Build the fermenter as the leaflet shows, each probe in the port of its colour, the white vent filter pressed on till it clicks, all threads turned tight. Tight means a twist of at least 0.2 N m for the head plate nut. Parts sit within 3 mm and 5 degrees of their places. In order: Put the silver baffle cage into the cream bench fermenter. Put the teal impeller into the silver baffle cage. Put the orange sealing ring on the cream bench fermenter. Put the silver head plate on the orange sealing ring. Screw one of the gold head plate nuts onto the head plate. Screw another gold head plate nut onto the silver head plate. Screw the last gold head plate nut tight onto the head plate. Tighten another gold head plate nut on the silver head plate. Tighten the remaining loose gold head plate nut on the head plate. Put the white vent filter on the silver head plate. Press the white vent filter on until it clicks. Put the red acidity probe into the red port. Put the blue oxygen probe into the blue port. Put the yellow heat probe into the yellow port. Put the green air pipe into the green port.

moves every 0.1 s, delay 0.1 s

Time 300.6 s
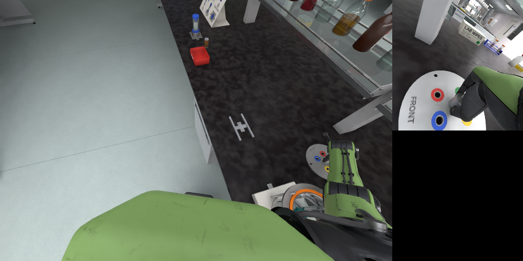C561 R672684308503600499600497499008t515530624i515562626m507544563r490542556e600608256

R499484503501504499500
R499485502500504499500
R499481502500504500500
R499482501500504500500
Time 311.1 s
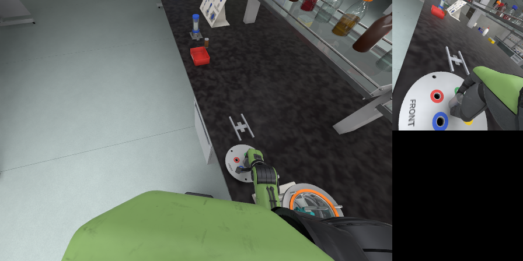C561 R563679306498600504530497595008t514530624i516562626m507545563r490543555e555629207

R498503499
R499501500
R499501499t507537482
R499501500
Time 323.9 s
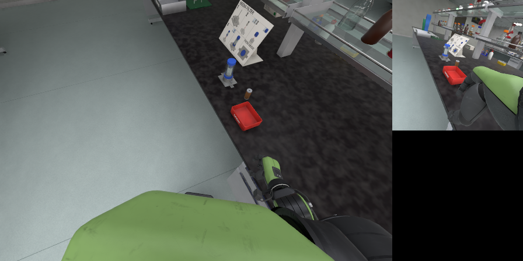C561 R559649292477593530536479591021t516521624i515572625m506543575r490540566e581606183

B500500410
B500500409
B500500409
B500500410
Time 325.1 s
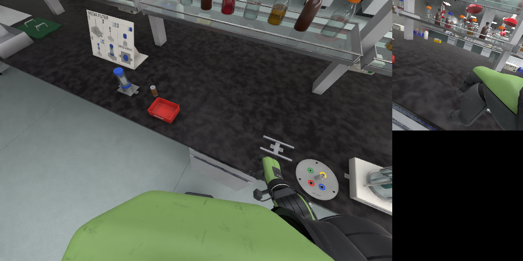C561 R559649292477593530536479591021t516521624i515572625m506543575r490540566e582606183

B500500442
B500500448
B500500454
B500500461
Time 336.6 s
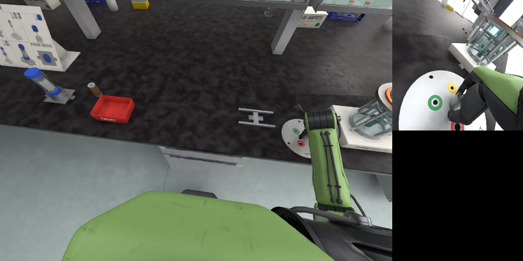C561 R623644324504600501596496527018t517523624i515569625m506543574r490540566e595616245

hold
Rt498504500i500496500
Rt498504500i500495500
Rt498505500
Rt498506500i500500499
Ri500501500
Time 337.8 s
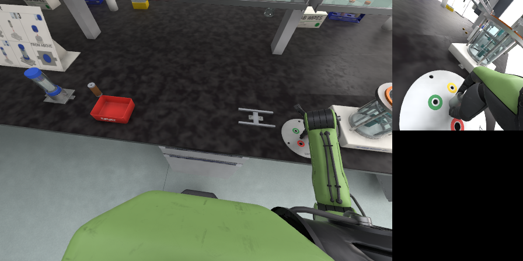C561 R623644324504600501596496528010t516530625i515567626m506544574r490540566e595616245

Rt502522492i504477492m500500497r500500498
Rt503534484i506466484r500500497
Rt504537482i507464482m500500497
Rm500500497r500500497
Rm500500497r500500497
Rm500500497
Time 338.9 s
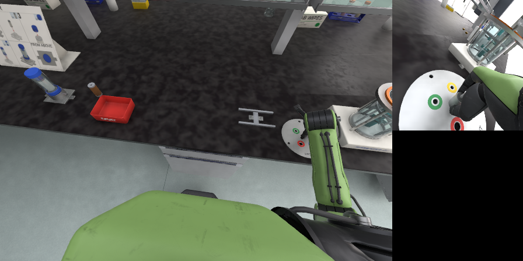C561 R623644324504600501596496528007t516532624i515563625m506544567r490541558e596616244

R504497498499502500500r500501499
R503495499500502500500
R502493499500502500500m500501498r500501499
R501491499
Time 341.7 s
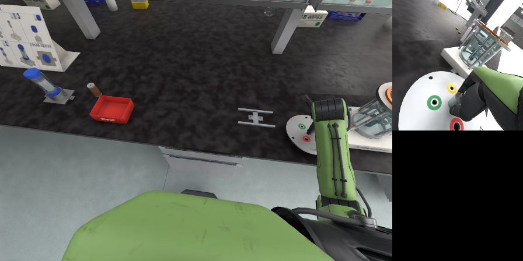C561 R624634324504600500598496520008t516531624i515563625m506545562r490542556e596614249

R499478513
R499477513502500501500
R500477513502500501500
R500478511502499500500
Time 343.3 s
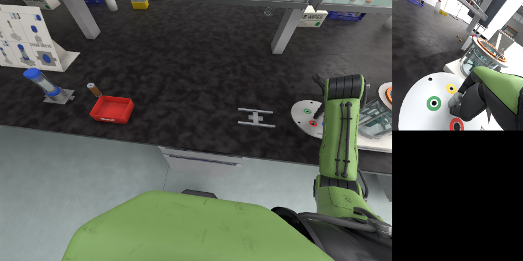C561 R625620335502600505598497521007t515531624i515563625m506545562r490543556e596609262

R502477508501498500500
R503477509t504525487i505476487
R505485510499498500500
R507484510499498500500t501493504i499507504m500499512r500497510
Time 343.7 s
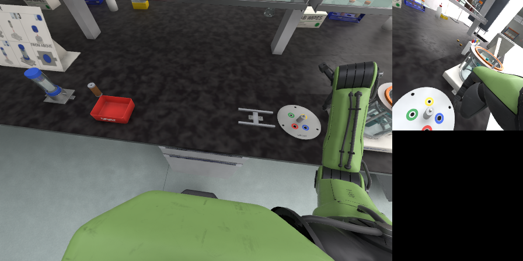C561 R627612339502600506597497523000t514544620i517552622m506545562r490543556e598605268

R506482509499497500500t501496503i499505503
R505479508500498500500t501498503i499503502
R504484505t501502501i500498501
R503492502m500500501
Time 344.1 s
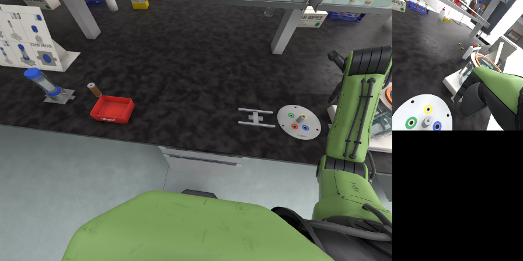C561 R629604342502600505596497526000t515540624i516556625m506544573r490540565e598601274

Rt500502500i500496500
Rt501508497i502491496m500500499
R499500500t502523490i504477489m500500497r500500497
B500500502
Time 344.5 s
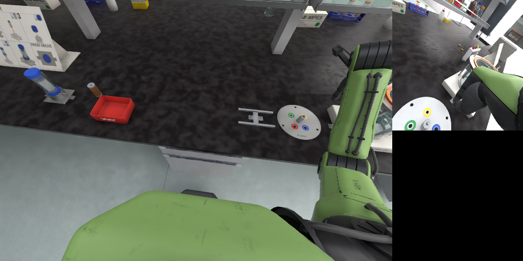C561 R630602343502600505596497526000t515542624i516553626m506544574r490540566e599599275

R500500500t502513495i502487495m500500497r500500497 B500500514
Rt501503499i500497499m500500497r500500497 B500500532
R499499501t501501499i499498499m500500497r500500497 B500500550
R498499502i500498499m500500497 B500500558
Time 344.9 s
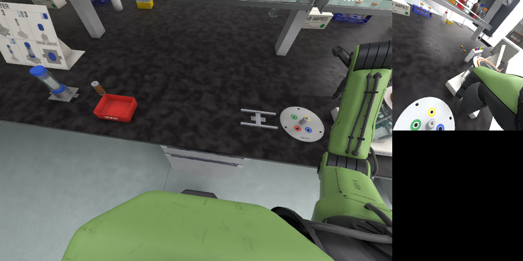C561 R630603343501600505596497526000t514543624i518553625m506544570r490540562e598600275

Rm500500497r500501498 B500500557
Rm500500499r500501499 B500500546
R500500499500500500500r500501500 B500500527
R501500499m500500501
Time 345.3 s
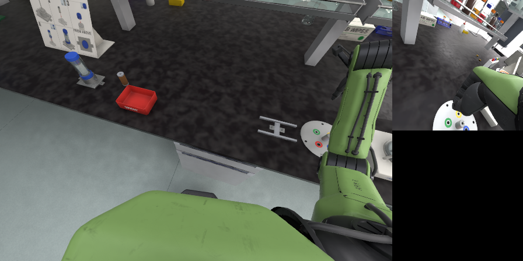C561 R630602343501600505596497527000t514542623i517554625m506544567r490541559e599599275

R501500499
hold
hold
hold
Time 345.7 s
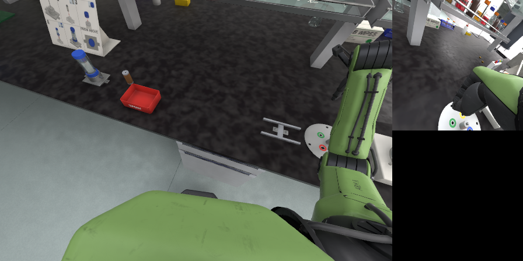C561 R630602343501600505596497526000t514542623i517554625m506544568r490542560e599599275

R503505496500502500500r500500501
R508511492500505499500t500497500i499503500m500500502r500499502
R512517486499507499500t500486501i498512501m500500504r500499504
R514521482499509499500t500480501i498518501m500500506r500499505
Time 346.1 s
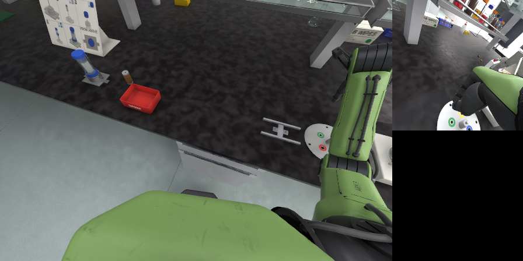C561 R631605341502600505597497523000t514542623i517554625m506544568r490541561e599600273

R517526477499512498500t500482500i498517500m500499504
R519529474499514498500i499510500m500500502
R520530470499514497500m500500501r500500501
R518530470499514497500t501499500
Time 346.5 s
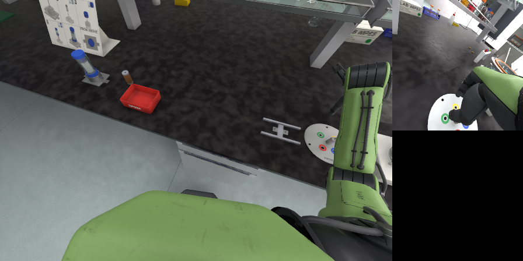C561 R638615333505600503600495508020t514522624i515572626m506543574r490540566e603603264

R516527471498513497500
R513524475498511498500
R510519481499508498500
R507515486499506498500
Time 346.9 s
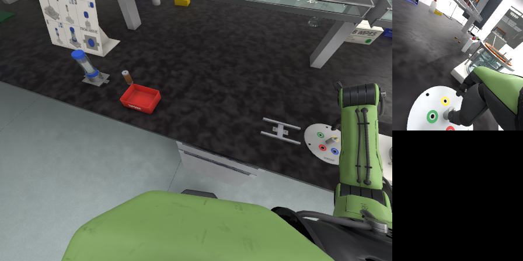C561 R645626321509600500599491490022t515521624i515573626m506543574r490540566e605604254

R504507492
hold
R500500500
hold
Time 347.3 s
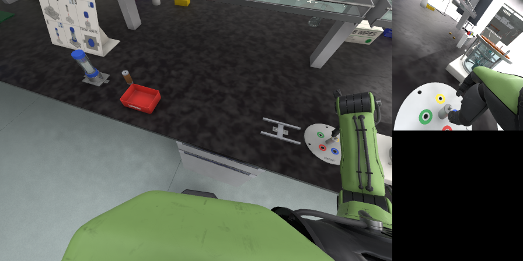C561 R647630317510599498598490485022t515521624i515573626m506543574r490540566e606605251

hold
hold
hold
R501500501500500500500
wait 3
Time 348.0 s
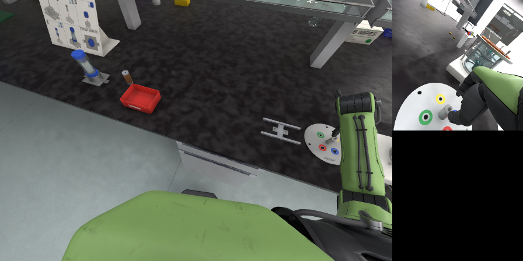C561 R647630318510599498598490485022t515521624i515573626m506543574r490540566e606605251

R499505500500503501500
R499510500501506503500
R499513500501509504500
R500513500501509504500
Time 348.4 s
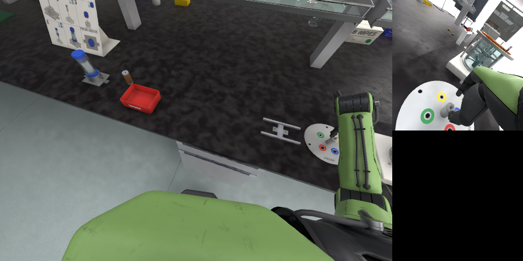C561 R647633318507600499598492480022t515521624i515573626m506543574r490540566e605605252

R500512499500507503500
R499511499500504502500
R499511499500501501500
R500513500500498500500
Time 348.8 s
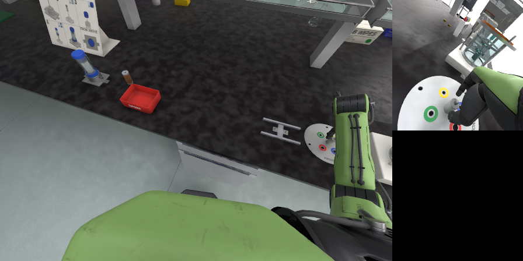C561 R647638317503600499596497471022t515521624i515573626m506543574r490540566e603606255

R500513500500497500500
R500512500500497500500
R499508500
hold
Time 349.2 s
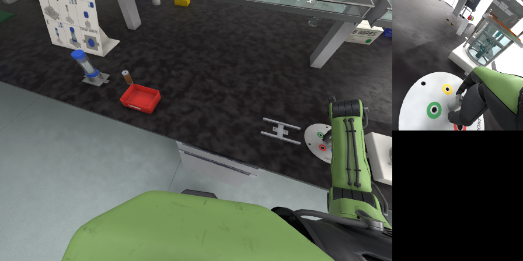C561 R647643317503600499597497475022t515521624i515573626m506543574r490540566e602608253

hold
hold
R501499501500499500500
R501499502500498499500
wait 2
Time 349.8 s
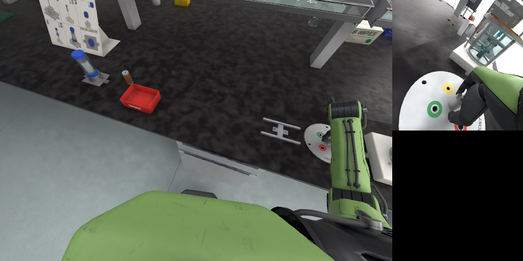C561 R647643318503600499597496476022t515521624i515573626m506544574r490540566e602608253

Rt500503501i500495500
R500500501500500500500t500504501i500494500
Ri500493500
Rt500505500i500493500
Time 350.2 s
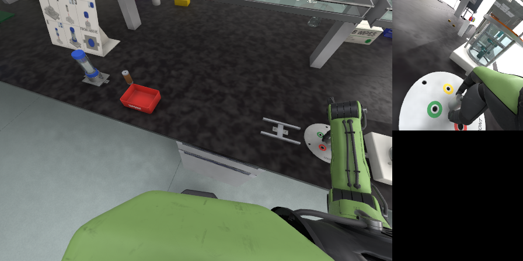C561 R647643318504600499597496476019t515523625i515570626m506544574r490540566e602608253

Rt500506500i501494500
Rt500506500i501493500
Rt500505500i500498500
Rt500507498i501490497
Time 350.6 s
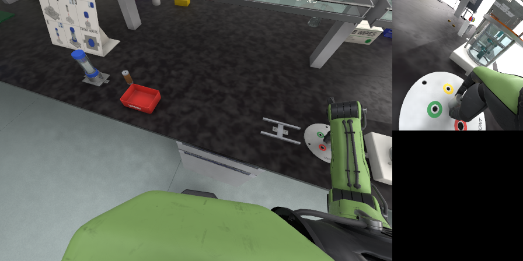C561 R647643318504600500597496476011t515528625i516564627m506544574r490540566e602608253

Rt502521492i504476490m500500497r500500497
Rt504533485i507465482
Rt504536483i507463480m500500497r500500497
Rt504536483i506463480m500500497r500500497
Rm500500497r500500497
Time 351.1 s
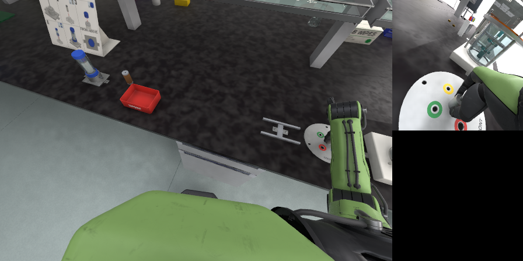C561 R647643318504600500597496476008t515530624i516562626m506544571r490540563e602608253

Rt505536483m500500497
Rm500500497r500500497
hold
R500498501m500500497r500501497
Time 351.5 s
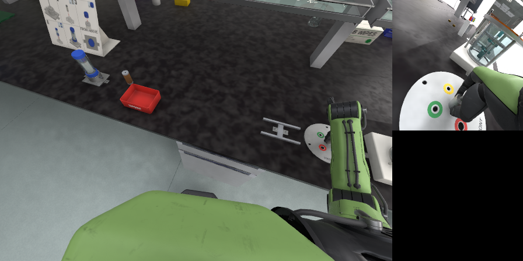C561 R647643318504600499597496476008t515530624i516562626m506544568r490540560e602608252

R500496501500501500500
R500494501500502500500
R500492501500502500500m500500497r500501499
R499489501500502500500
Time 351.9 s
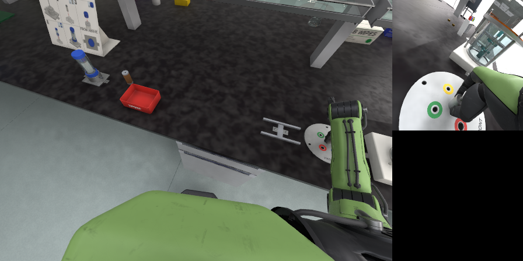C561 R647643317503600499597497475008t515530624i516562626m507544565r490541557e602608253

R499487501
R499484500500502500500t506536483r500501499
R498484500
R498481501501502499500
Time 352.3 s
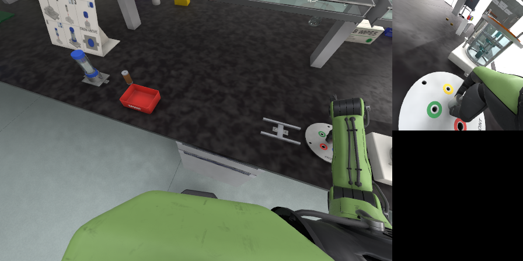C561 R647641317503600498596497473008t515530624i516562626m507544563r490542556e602607253

R498483500
hold
hold
hold
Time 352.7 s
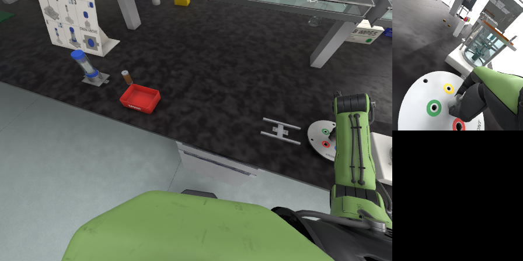C561 R647637317504600499596496471008t517530624i516562626m507544562r490543556e603606254

hold
hold
R497493500500500500500
hold
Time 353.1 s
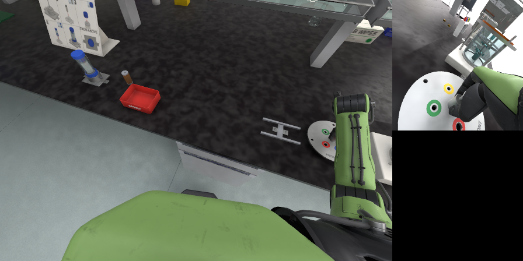C561 R647637317503600499596496471008t517530624i516562626m507544562r490543556e603606254

R497493500
hold
hold
hold
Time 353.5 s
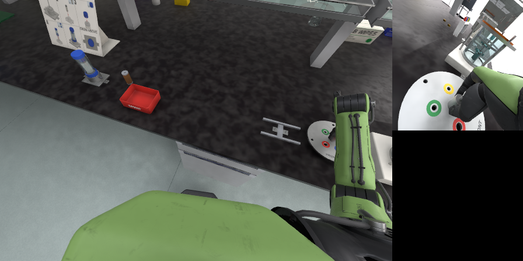C561 R646637317503600499596496471008t517530624i516562626m507544562r490543556e603606254

R499491501
R500489503
R501485504500499500500t503537483i507464481m500501500
R501483505
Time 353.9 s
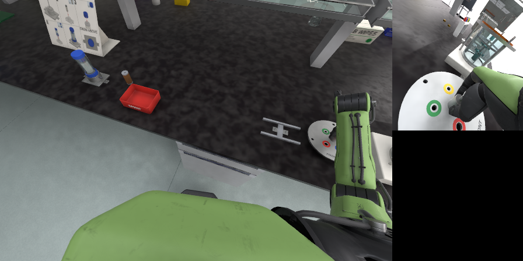C561 R647636318503600499596497471008t517530624i516562626m507544562r490543556e603606255

R502480506501499500500
R503479507501498500500
R503477507
R503477506500498500500
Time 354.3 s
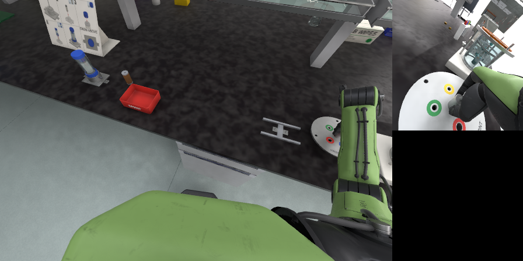C561 R648631320503600499596497473009t517530624i515562626m507545562r490543556e604604258

R503479505500498500500
R502482503
R501484502501499500500
R500487502
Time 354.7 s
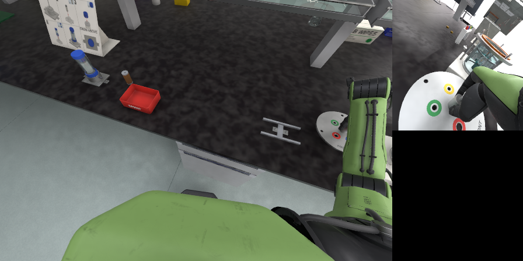C561 R650625322502600499597498475009t516530624i515562626m507545562r490543556e605601261

R499490501
R499492500500499500500
hold
hold
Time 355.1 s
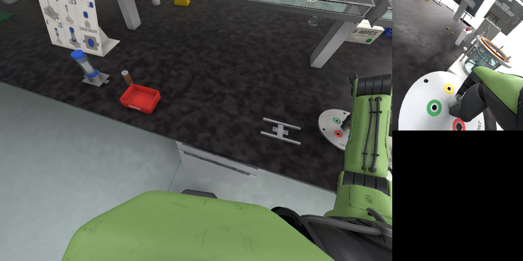C561 R651623323502600499597498476009t516530624i515562626m507545562r490543556e605600261

hold
hold
R499491500
R500488501t502536483
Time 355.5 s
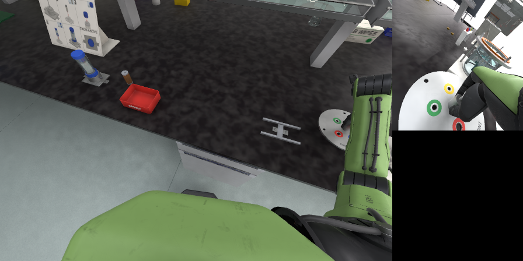C561 R651623323502600499597498476009t516530624i515562626m507545562r490543556e605600261

R501483502501499500500
R502480502500498500500
R503476503500497500500
R505474504500497500500
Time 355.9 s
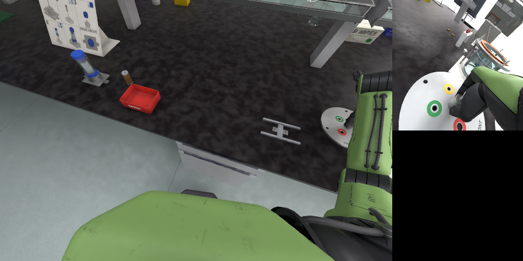C561 R652620324502600499597498478009t515530624i515562626m507545562r490543556e606598263

R506470504501497499500
R507467504500496499500
R508464503500496500500
R509463502500496500500
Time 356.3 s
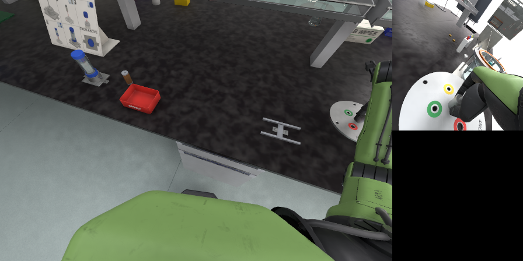C561 R655611326502600499598498482008t515530624i515562626m507545562r490543556e608594266

R509462501500496500500
R509463500500496499500
R510463498500496499500
R511463496500496500500
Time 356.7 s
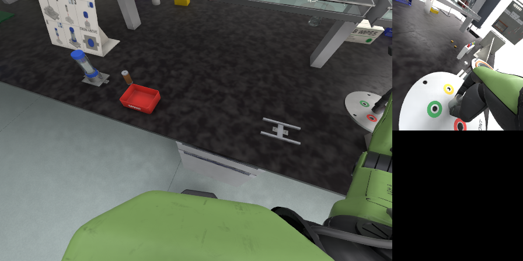C561 R659598327502600499599498488008t515530624i515562626m507545562r490543556e610587270

R511464494500497500500
R512465492500498500500
R515468489
R518470487500499499500
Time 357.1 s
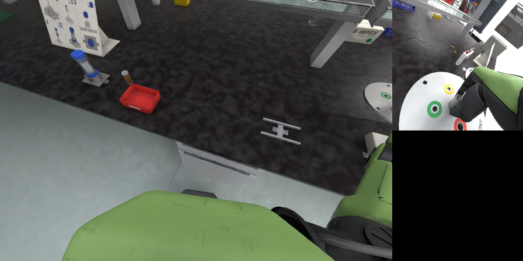C561 R665586326501600499600499493008t515530624i515562626m507545562r490543556e613579272

R520475484500500499500
R522479483500501499500
R523483481499502500500
R523485481500502500500
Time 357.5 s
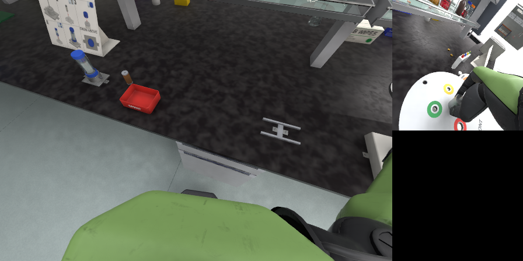C561 R674578321501600499600499493008t515530624i515562626m507545562r490543556e616572271

R524487480500502499500e507490492
R523491479500502499500e507495492
R523492478e507494491
R523493478500502500500e506491492
